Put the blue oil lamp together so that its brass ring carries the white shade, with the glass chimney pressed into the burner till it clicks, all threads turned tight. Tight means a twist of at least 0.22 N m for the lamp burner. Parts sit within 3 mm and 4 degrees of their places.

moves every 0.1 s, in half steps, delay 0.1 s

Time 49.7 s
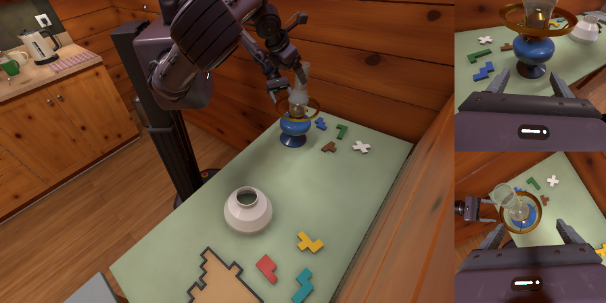C545 R543596419547585525541503409102e478536332 L550655475521539410403500477080e484579573

R470540412503480494500
R473550414504484495500
R477558417503488496500
R479564420501492497500
R481568424
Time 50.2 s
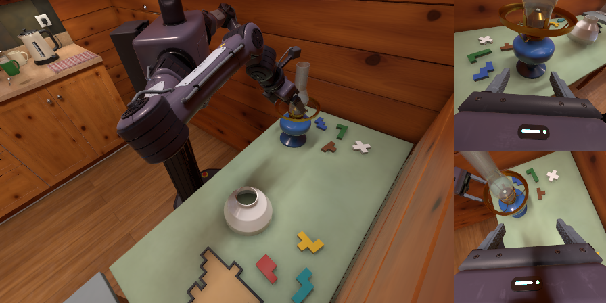C545 R536609396547581535556504417102e452563316 L550655476522539410403500477080e484579573

R478568427500496500500
R470564425500494500500
R460558424501492497500e408574519
R452550426503488496500e406574529
R443544426503486496500e411562537
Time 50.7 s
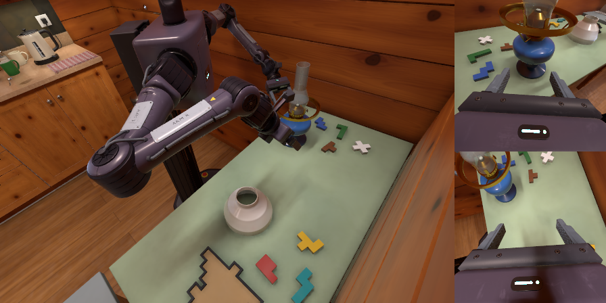C545 R528627375546580539561504421102e426584320 L550655476522539410403500477080e484579573

R435536428503484496500e417542541
R432528430503480494500e423510538
R428526430503478494500e432478530
R426522431503478494500e446458523
R427522433505480493500e459444516
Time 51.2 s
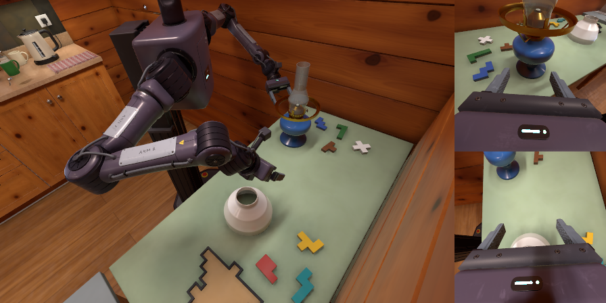C545 R510636355542576550574503433102e405585330 L550655476522539410403500477080e484579573

R428524432505478493500e478440505
R430530438505476493500e495436496
R438538450505476493500e514438488
R463540482504480495500e522462481
R492536511501486497500e525482484
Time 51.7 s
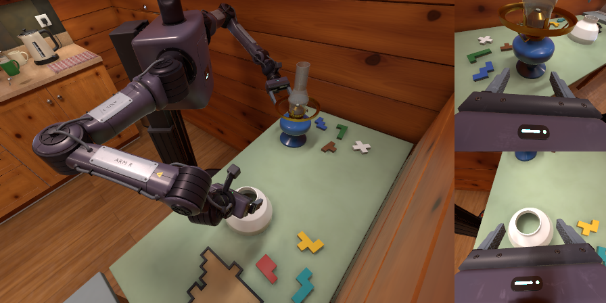C545 R491646339535569563587501451102e404570329 L550655475522539410403500477080e485579573

R501520515499492498500e512500489
R499504507e503504496
hold
hold
hold
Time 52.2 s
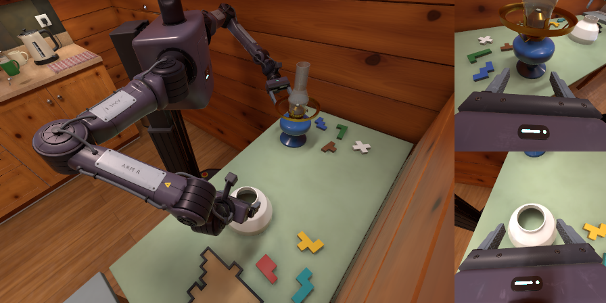C545 R492649341533569564589500455102e406569328 L550655476522539410403500477080e484579573

hold
R500498504
R500498504
hold
hold
R505512513
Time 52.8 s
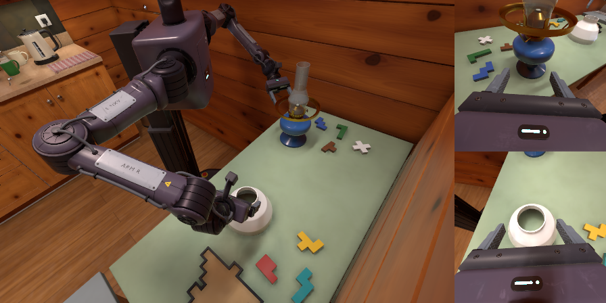C545 R492649341533569564589500454102e406570328 L550655476522539410403500477080e484579573

R511524524
R516532530
R517534534
R514528529
R508518518
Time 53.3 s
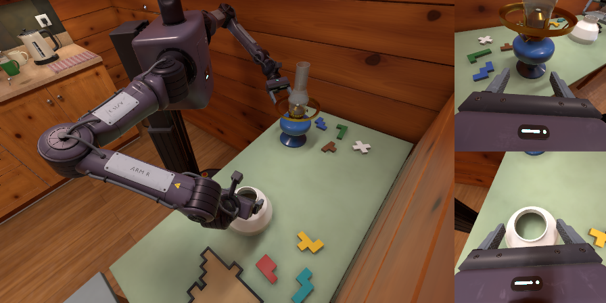C545 R496656348533569564589500455102e410571326 L550655476522539410403500477080e484579573

R501508511
hold
R498500501
hold
hold
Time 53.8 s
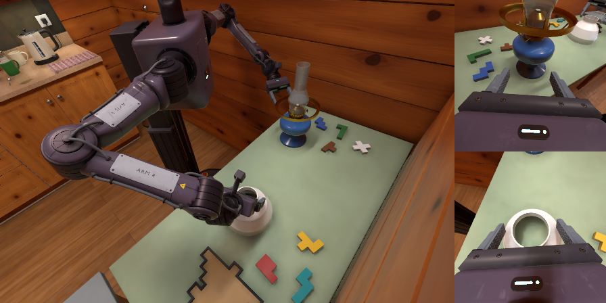C545 R497658350533569564589500454102e410571325 L550655476522539410403500477080e484579573

hold
R498498501500500500460
R498498501500500500460
R498498501500500500460
hold
R498500501500500500460
R498500501500500500460
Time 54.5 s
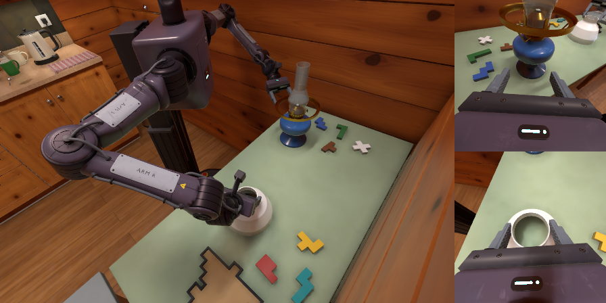C545 R497658350533569564589500454073e410571325 L550655476522539410403500477080e484579573

R498500501500500500490
R498500501500500500490
R498486501500500500490
R499464503
R507436512e482504512
R520416528e483512511
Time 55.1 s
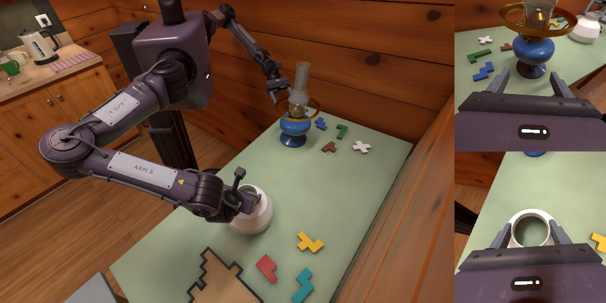C545 R497651351532570564589501454073e408571327 L550655475521539410403500477080e484579573

R531406540501502497500e489510506 Le504498500
R532406546e497510499
R534406545501502497500e505510497
R532410546502504499500e511516492
R531410549502504499500
